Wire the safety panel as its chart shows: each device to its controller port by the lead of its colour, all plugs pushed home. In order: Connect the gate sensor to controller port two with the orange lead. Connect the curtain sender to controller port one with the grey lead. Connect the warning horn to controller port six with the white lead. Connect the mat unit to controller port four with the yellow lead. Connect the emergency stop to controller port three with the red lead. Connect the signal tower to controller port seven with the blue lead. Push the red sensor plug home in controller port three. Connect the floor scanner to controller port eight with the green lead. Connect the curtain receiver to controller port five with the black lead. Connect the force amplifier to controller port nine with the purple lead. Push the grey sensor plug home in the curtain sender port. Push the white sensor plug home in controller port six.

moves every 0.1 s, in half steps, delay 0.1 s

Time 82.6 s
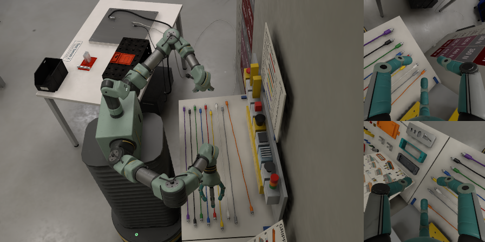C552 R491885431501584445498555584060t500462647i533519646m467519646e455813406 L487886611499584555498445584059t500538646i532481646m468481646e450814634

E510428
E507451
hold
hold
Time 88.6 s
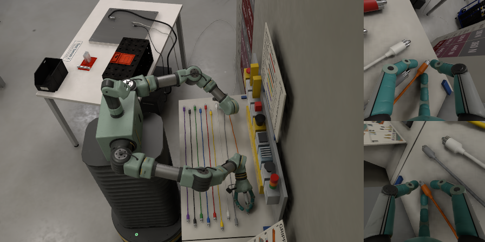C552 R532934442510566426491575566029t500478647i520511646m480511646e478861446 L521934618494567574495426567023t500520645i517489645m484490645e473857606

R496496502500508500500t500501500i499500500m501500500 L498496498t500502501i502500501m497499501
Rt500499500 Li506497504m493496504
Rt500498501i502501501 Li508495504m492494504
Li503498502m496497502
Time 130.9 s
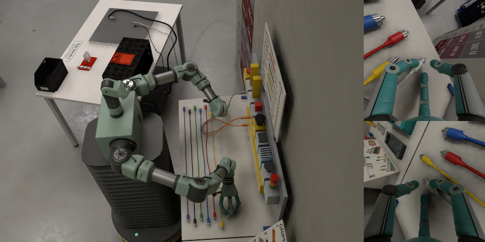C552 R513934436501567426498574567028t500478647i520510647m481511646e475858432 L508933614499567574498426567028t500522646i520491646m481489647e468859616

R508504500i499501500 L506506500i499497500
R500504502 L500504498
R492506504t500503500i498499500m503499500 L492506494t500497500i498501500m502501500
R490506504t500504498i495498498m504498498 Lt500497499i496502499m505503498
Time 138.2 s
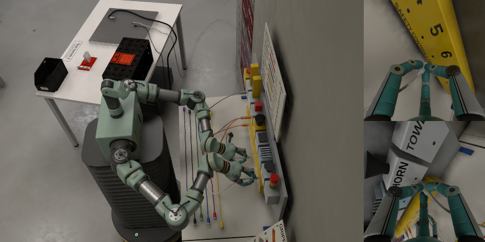C552 R538880454578562498438578502009t500489644i512505645m487505644e453851398 L537921509578563503563422503008t500509643i513496646m487496645e475873575

R506494504500500504500t500502499i478495487m521496488 L506496502500502504500t500492496i481507489m519507489
R514492506500498508500t500504498i477494485m523495486 L516494502500502506500t500491495i479508487m521508487
R518490506i476494485 L520492504500502506500t500491495i479509487
R516494506m524495486 L516494502
R512496502i478495487m522496487 L512496502
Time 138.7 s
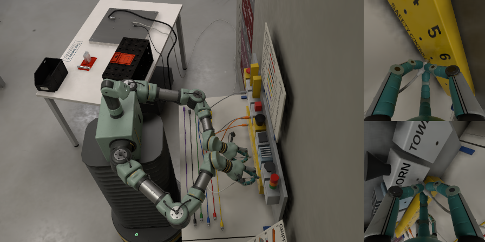C552 R541880455576565498435576501008t500490643i512505644m487505644e455850400 L539921509576565502565424502007t500508643i513496645m488496645e476871575

R510496502t500503499 L510498502
R510496502 L510498504
R512498502m523496487 L512498506t500496498i481506489
R514500502t500502499 L514498506m519506489
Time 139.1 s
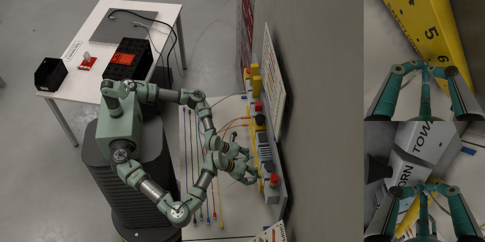C552 R542879455576565498435576501008t500491643i512506644m487505644e456850401 L541921509575566502566425502002t500504641i512499644m489498644e476870574

R512500502 L514500506t500497498i482505489m518506489
R512500502 L512500504t500497499i482505490m518506490
Rt500501500i483494491m517496491 Lt500498499i483506490m517506490
R506498500t500500501i494498497m506498497 L504498502t500502501i489503494m511503494
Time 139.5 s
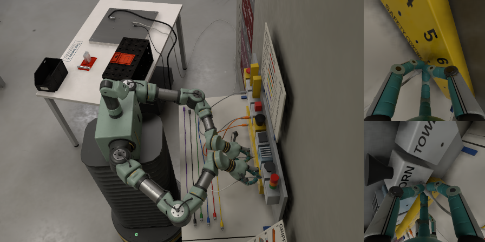C552 R543880455575566498434576501008t500492643i512507644m488507644e457850402 L542921509575566502566425502002t500504641i512499645m489497645e476870574

R502498500t500499500i500499500m499500500 L498498502t500511504i499497499m501497499
Rt500497500i502500500m499500500 Lt500516505i507492502m494493502
R498500502500500498500t500496500i502501500m498501500 L494498502i508491502m492492502
R488500502500498490500 L486498502500500492500t500508502i507491502m492494502
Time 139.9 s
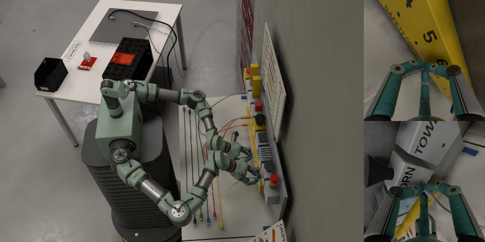C552 R545880455576565498435576501012t500490643i515507645m485507645e457851401 L543921509576565502565424502015t500516645i514495645m487493645e476870574

R476500502500498482500t500498500 L478500502500500482500i502496501m496497501
R470504501500498478500 L472504499500500476500
R472504503498498476500t500498500m501500500 L474506499501500474500
R478508504498498476500t500496501m500500501 L478506500500502476500
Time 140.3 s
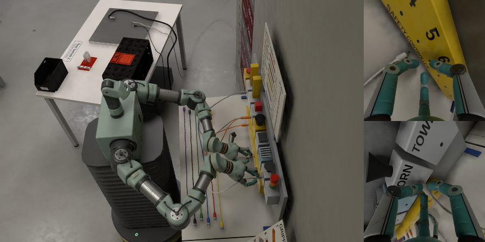C552 R541881455582558499442582501015t500488643i515508645m484508645e452854398 L540921509582557502557418502026t500521647i519489647m482489647e474875575

R482508504499498474500t500495502i501501501m499501501 L482508502500502476500
R482506502501498474500t500495502i502502501 L484508502500502476500
R482506502501496474500t500497503i500501502m500501501 L482508500501500474500t500497500i497501500m503502500
R486504502500496476500t500500501i497498499m504498499 L486504500501500474500t500496499i494503498m506504498
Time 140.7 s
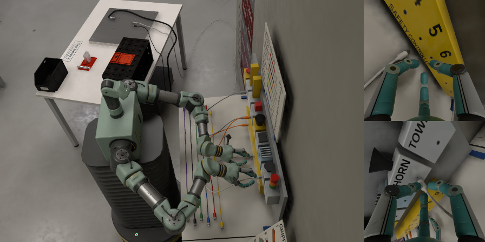C552 R538882455590544500456590500020t500482645i516509646m484509646e448860395 L537923509589545502545411501026t500521647i518490647m482489647e472880575

R490504502500496476500t500500501i499499501m501500501 L490504500500500476500t500497500i498501500m502502500
Rt500505498i494496497m506497497 L498500502500500484500t500495498i493504497m507504497
Rt500500501i501501501m499501501 L498500502t500501500i501500500m499500500
R498496504500500498500t500499501 Lt500501501i501499501m499499501
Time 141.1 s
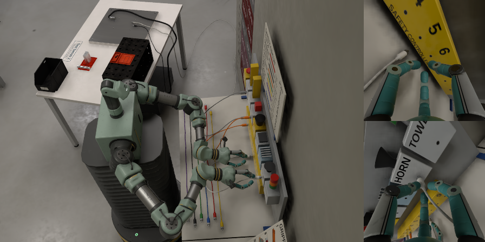C552 R537883455594533502467594499014t500484645i513507645m487507645e445864394 L536924509594533502533406501014t500516645i513492645m487493645e470884574

Rt500501501i499500502m500500502 Lt500499502i500500502m501500502
Rt500505500i497498501m503498501 Lt500497501i498501501
Ri496497500 Lt500495500i496502500m504502500
Rt500503500i496497500m505497500 Lt500494500i496503500m504503500
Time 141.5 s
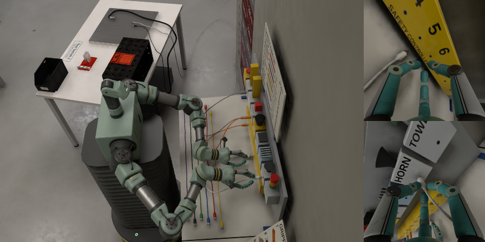C552 R537883455595533502467595499013t500486647i512507647m487507647e445864394 L536924509594533502533406501014t500515647i513492647m487492647e470884574

Rt500503498i495497497m505497497 Lt500497499i497502499m504502498
Rt500504497i494497496m506497496 Lt500492496i491506495m510506494
R500496502t500506497i492496496m506496496 Lt500497499i497501499m503502499
R500492502t500506498i492496496m507497497 L500492502t500493497i493504496m507504496
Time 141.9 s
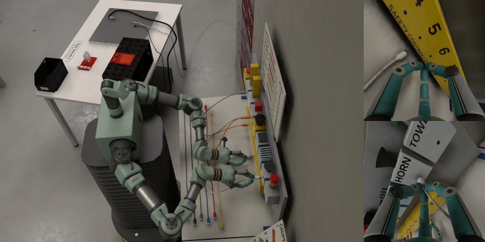C552 R537883455595533502467595499004t500489645i509505646m491505645e445864394 L536924509594533502533406501000t500509645i507496645m494496644e470884574

R502486502t500505499i491495496m508496497 L502486502i493504496m507504496
R508488502t500506498i490495495m509495495 L508486504t500502501i502499501m497499501
R514492502i489494494m509495494 L514492506i502499502m497499502
R520496502t500507497i488494493m511494494 L518498506
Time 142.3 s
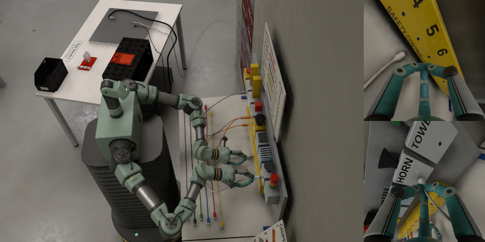C552 R537881455595533502467595499002t500492645i509505646m492504645e446863394 L537922509594533502533406501001t500509646i508496645m493496645e471883575

R524498500i487493492m512494493 L518500504
R524500500t500508496i487492492m513493493 L512500502
Ri485491491m514492492
R508500502t500508495i484490490m515491491 L494500500
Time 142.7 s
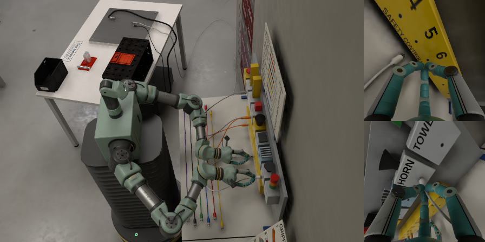C552 R539881455595533502467595499002t500493644i508506646m492505645e446863395 L539922509594533502533406501004t500510646i509495647m491495646e471882574

R500498502 L488498500e500500498
Rt500510494i482489488m516490489 L486498498e500500498
R500498502t500511494m517490489 Le502496498
Rt500512493i480489487m518490488
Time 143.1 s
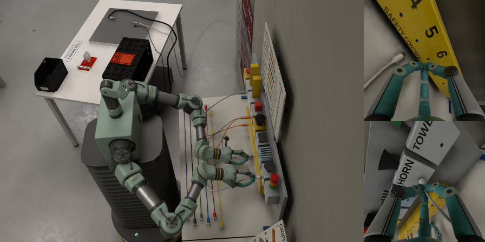C552 R539881455595533502468595499002t500492644i509505646m492505645e446863395 L538922509594533502533406501004t500510646i509495647m491495646e471882574

Rt500513493i480488486m519489487
hold
Lt500505500i504498500m496497500
L500500506500502506500t500512500i510494500m490494500
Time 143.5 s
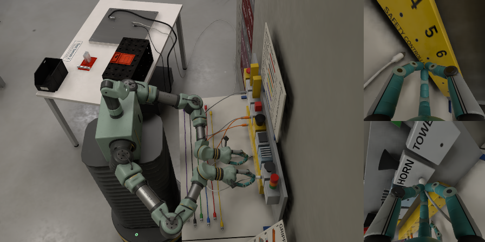C552 R539881455595532502468595499002t500492645i508505646m492504645e446863395 L538922509594533502533406501006t500511646i509495647m490495646e472882574

L498502508500504514500
Rt500512493i481489487m518490488 L498504514501508526500
L498506516501510536500
L498508520501510540500
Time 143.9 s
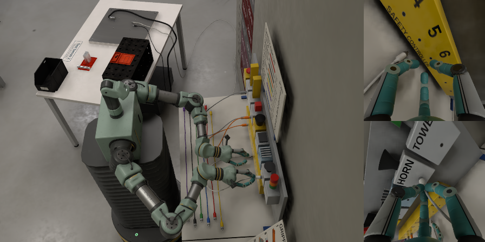C552 R539881455595532502468595499002t500492645i509505646m492504645e446863395 L537924510589545498545411498027t500522646i518489647m482489646e473878578

L499510526501510538500
L501512534501508532500
L503514540499508526500
Ri482490488m517490489 L503512540500506518500
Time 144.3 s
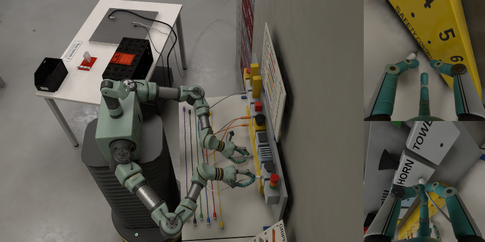C552 R539881455595532502468595499002t500492645i509505646m492504645e446863395 L538927515578562494562422495027t500522646i519489647m481489646e475871585

L503510534500504512500
L502506522
hold
hold
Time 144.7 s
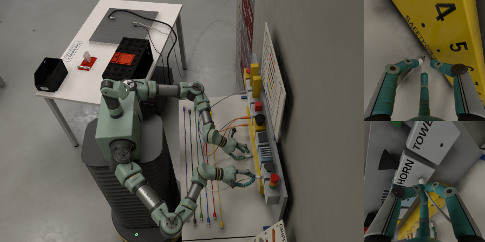C552 R539881455595532502468595499002t500492645i509505646m492504645e446863395 L538928519574567493566425494028t500522646i519489647m481489646e475870589

hold
L506508504500498502500
L514518506
L516524506
Rt500511494m517491489 L512520502500498500500
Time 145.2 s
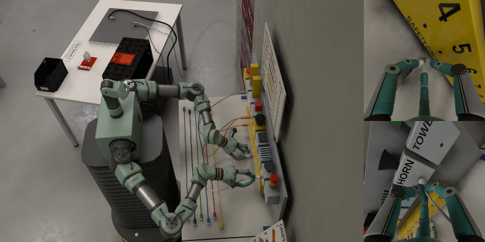C552 R539881455595532502468595499002t500492645i509505646m492504645e446863395 L540931520574567494567426494028t500522646i519489647m481489646e475871588

L508514500
L504510500
L504508502
hold
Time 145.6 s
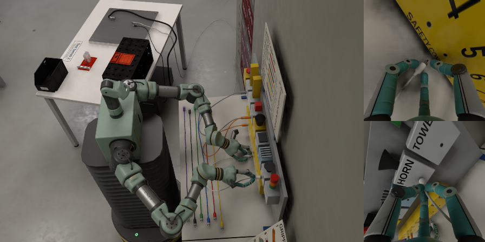C552 R539881455595532502468595499002t500492645i509505646m492504645e446863395 L541934520574567494567426495028t500522646i519489647m481489646e474872586

L498504502
L496506504t500498500i498501500m502501500
L496506504t500497499i495503498m504502498
Lt500492497i490505496m510505496
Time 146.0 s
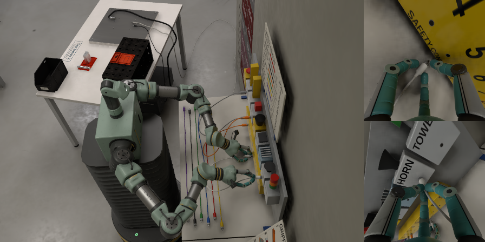C552 R539881455595532502468595499002t500492645i509505646m492504645e446863395 L541935520574567494567426495025t500521646i518491646m482491646e474873586

L498504502t500488495i485508492m515507492
Li487507493m514507493
Lt500505503i503496503m497496503
L498496502t500507504i501496502m498495503
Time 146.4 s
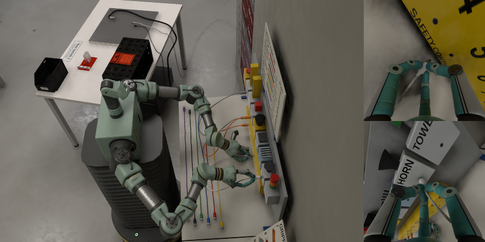C552 R539881455595532502468595499002t500492645i509505646m492504645e446863395 L541936520574567494567426495010t500511643i514495644m487496643e474873586

Lt500501501i494500498m505499499
Lt500492496i488505494m512505494
Lt500489495i486507492m514506492
Lt500491496i485506492m514506492
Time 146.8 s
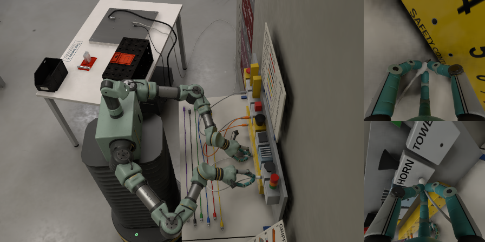C552 R539881455595532502468595499002t500492645i509505646m492504645e446863395 L541936520574567494567426495011t500512643i513495645m487495644e474873586

Lt500495498m514504493
L498496502
L494488502
L488480500
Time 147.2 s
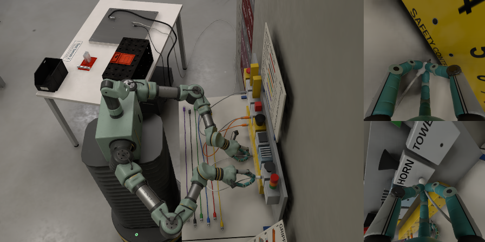C552 R539881455595532502468595499002t500492645i509505646m492504645e446863395 L541936520574567494567426495009t500510643i513495645m487496644e474873586

L482468488
L477460474
L475458456
L477462450i485505492
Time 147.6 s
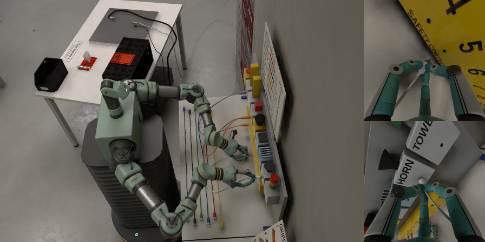C552 R539881455595532502468595499002t500492645i509505646m492504645e446863395 L538930517574567494567426495009t500510643i513495645m487496644e475871585

L485476462m514503493
L492486482
hold
hold
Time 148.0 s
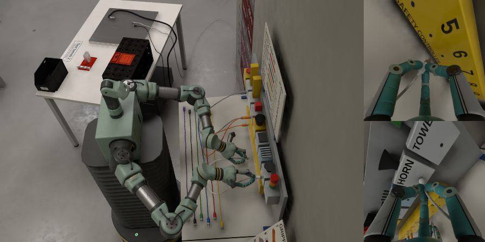C552 R539881455595532502468595499002t500492645i509505646m492504645e446863395 L536927511574567494567426495009t500510643i513495645m487496644e476870581

hold
L500488498500494496500i484505492
L502478494500488494500m514502494
L502468488500484490500
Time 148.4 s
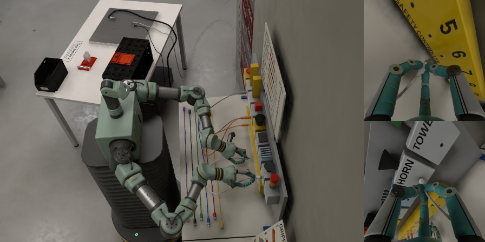C552 R539881455595532502468595499002t500492645i509505646m492504645e446863395 L536925511575566497566425497009t500510643i513495645m487495644e476870579

L502468490500484490500
L500476492t500497499m515503493
hold
L498496502
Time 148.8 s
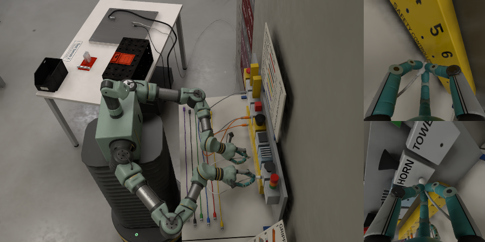C552 R539881455595532502468595499002t500492645i509505646m492504645e446863395 L537921509578563502563422501009t500509643i513495645m487495644e476870575

Lm515502493
hold
L500498502t500495497i481506489m518504491
L508496502500498504500t500493496i478508487m520506489
L516492500498498506500i477508486m521506488
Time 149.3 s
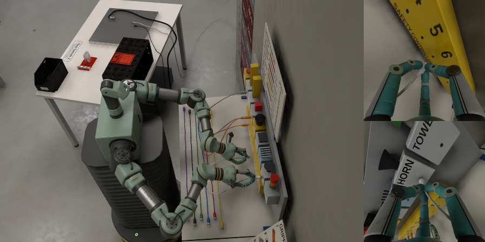C552 R539881455595532502468595499002t500492645i509505646m492504645e446863395 L537921509578563502563422501008t500509643i513495645m488495644e476870575

L520492500498498506500
L516494500
L512498502
L512498504
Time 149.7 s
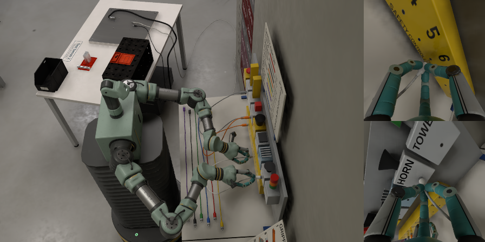C552 R539881455595532502468595499002t500492645i509505646m492504645e446863395 L540921509576565503565424502008t500508642i513495645m488495644e477868574

L512498504m522505488
L512498506t500496498m522506487
L512498504i476507485
L512500506
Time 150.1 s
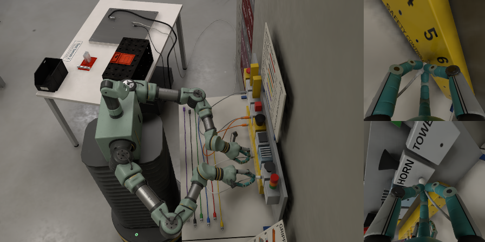C552 R539881455595532502468595499002t500492645i509505646m492504645e446863395 L542921509576565502565424502006t500507641i513495645m488494644e477868574

Lt500497499i476506485m521506488
Li477506486
Lt500498499
Lm521506488
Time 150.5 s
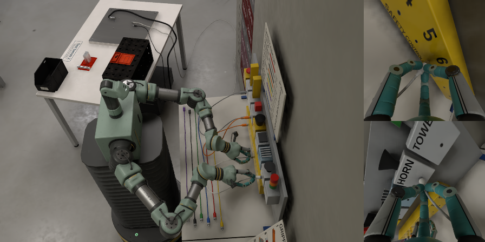C552 R539881455595532502468595499002t500492645i509505646m492504645e446863395 L542921509576565502565424502006t500506641i513494645m488494644e477868574

hold
Li475507484m523507486
L512500506i474508483
L514502506i475507484
L518502506t500498500
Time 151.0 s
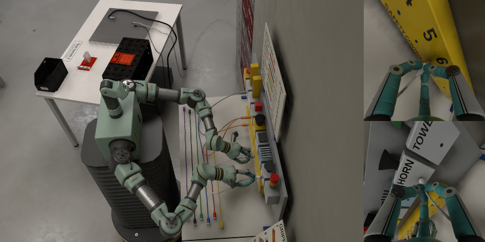C552 R539881455595532502468595499002t500492645i509505646m492504645e446863395 L542921509575566502566425502006t500506641i512494645m488494644e477868573

L518502506t500499500
L520502506
L514502506
L514502508
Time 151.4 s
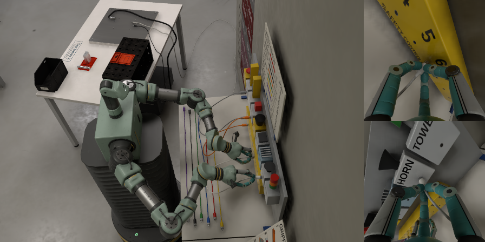C552 R539881455595532502468595499002t500492645i509505646m492504645e446863395 L543921509576565502565424502007t500506641i512493645m488493644e477868573

Lt500494497i480511487m520511488
L514502508
hold
hold
Ri483490489m516491490 L504504506t500498499i485506492m515505492
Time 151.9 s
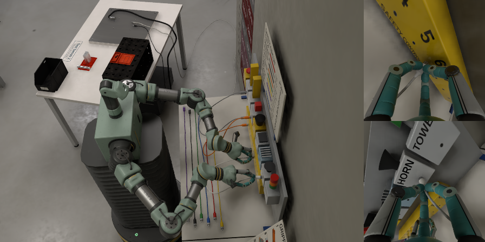C552 R539881455595532502468595499002t500492645i509505646m492504645e446863395 L544921509576565502565424502002t500503639i512497643m488497644e477868573

R500498504t500505497i489494493m510495494 L498504506t500501500i495500498m505500498
R498498504t500494500i501501498m498501499 L496502506t500502501i501497501m499498501
R496496502t500487502i509506501m490506502 L492500506t500503501i503496501m498497501e502494500
R492490502t500486502i511507501m488507502 L490496506t500504501i504495501m497496501
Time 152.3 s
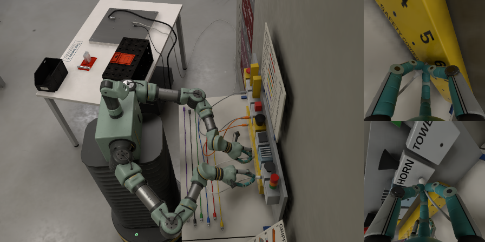C552 R539881455595533502467595499004t500490644i510505645m491505645e446863395 L544921509576565502565424503004t500504640i512497644m487498644e477868573

R484484502t500489502i510506502 L484488504t500504501i504496501m497496501
R474474501500502502500t500496501i505503501m495503501 L474478499t500503500i502498500m498495500
R466468499500506508500i501501500m499501500 L460466495500498500500m499496500
R456460493502512516500t500501500 L440452491500496502500t500504501i501499500
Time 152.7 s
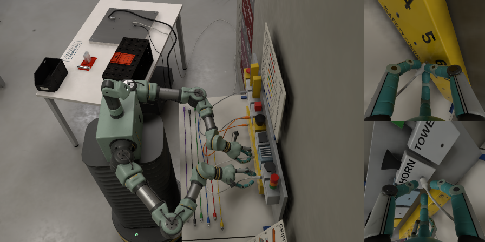C552 R536879455594533502467594500029t500477647i520511647m481511647e445862394 L542919509576565502565424503013t500509641i516493645m484494644e477866574

R446458489504516524500e510456498 L422444490500494504500t500508504i502498501m498498501
R436464479503520530500e508448496 L406436492500494504500t500509505i502497502m498497502
R429474467503522534500 L398434496500492504500t500508504i502497502
R417488454503522536500 L394430500500492504500t500505502
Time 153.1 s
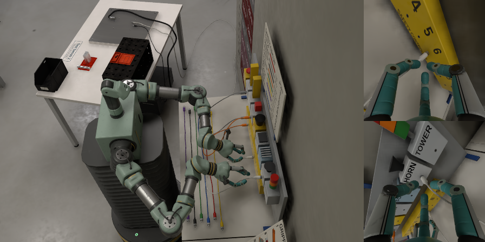C552 R527873452588546493454589505028t500478647i519511646m481511647e446853392 L528909507574567504566425505022t500517645i518491646m482491646e478862575

R409494446505524534500 L394428506500492504500t500503501
R407498442503524532500 L400426516500490504500t500502501m499499500
R413502446503526530500 L407434530502486504500
R431506457502528522500 L427446553502478502500
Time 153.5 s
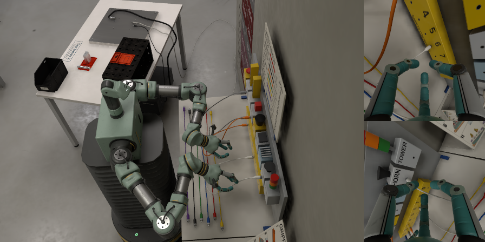C552 R511873442576563483439577515028t500478647i519511646m481511647e440846387 L510897509573568508568427509026t500521646i518489647m481490646e480850573

R449512469502532516500 L444462577502470502500
R468516479500536508500 L464478603500462502500
R480516488500538504500 L476488620500456502500
R488516494498540502500 L483492630500454500500e489434552
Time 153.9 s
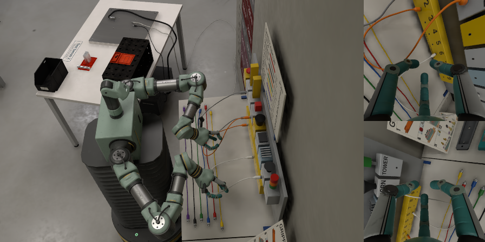C552 R502875435565570471436572529028t500478647i519511646m481511647e441842388 L500891523570569520566427520027t500521647i518489647m481489646e479832577

R490514494498540500500 L485494630502452500500e487444552
R488516494498540500500 L485494630502452500500e485454558
R488516492498538498500 L485494630502454500500e483462564
R488516492498538498500 L486494628502454500500e481466570
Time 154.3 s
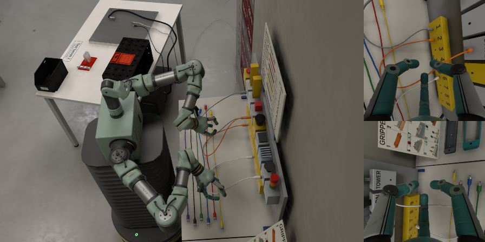C552 R500879434556570455445572542028t500478647i519511646m481511647e448837394 L498891546561568539557427537027t500521647i518489647m481489646e477822587

R488514492498538498500e533448537 L485494630502454500500e479474576
R488514492498540500500 L486494628500454500500e474480578
R488514492500540500500 L485494630500454500500e470486583
R488514492498540500500 L486494628500454500500e466488583
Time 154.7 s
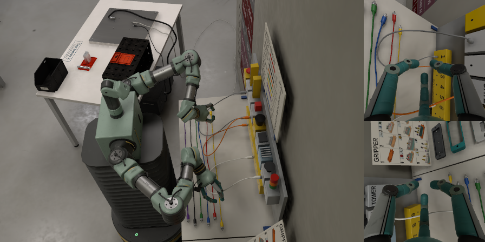C552 R498882431545569442457573553028t500478647i519511646m481511647e454827400 L495890569548568555545427551027t500521647i518489647m481489646e472817601

R488516492498538498500 L488494628502454500500e464496583
R488514490498538498500 L488494628502456500500
R490516490500538498500 L488494628502456500500
R490520492500538500500 L488500618502458498500
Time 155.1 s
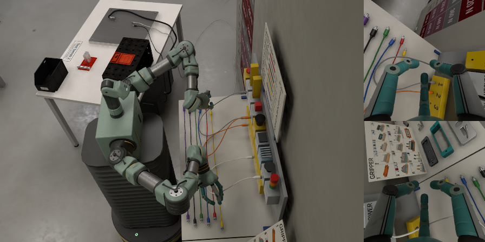C552 R496885429530568433471574561028t500478647i519511646m481511647e458823406 L493889592531568566529426561027t500521647i518489647m481489646e465816616

R492530492498534500500 L488510602502460498500
R494544494498530500500 L493530568502466498500e489532532
R498562496498524500500 L497550536500470500500
R502578498500520500500 L502572500500476500500
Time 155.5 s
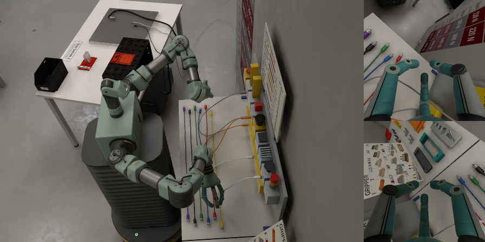C552 R495892428516567427485574565028t500478647i519511646m481511647e462824411 L491893609515567572513426566027t500521647i518489647m481489646e461820624

R504590498500516500500e526574514 L506584476502480500500
R504594498500514498500e524584516 L507592460502484500500
R504596500500514498500 L507594458500484500500
R504596500500514498500 L505596458498484498500
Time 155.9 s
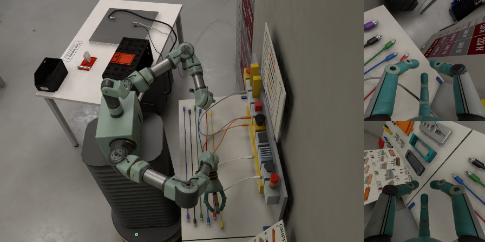C552 R496908427508567426492575566028t500478647i519511646m481511647e467837414 L492908605505567574505425566027t500521647i518489647m481489646e469830615

R504592502500512500500 L505594462498486498500
R502578502500510500500 L503578468500488498500e523574458
R502558502502508500500 L502560476500492500500
R500532500 L500532486
